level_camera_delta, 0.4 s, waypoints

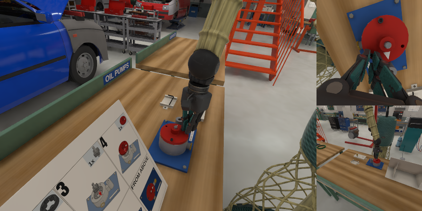R 143 386 465, 0 100 -1, -62 1 78, 9. Base. Camera 477, 4 55 84, 100 -8 0

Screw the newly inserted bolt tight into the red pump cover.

R502500488501611500498 B500500500
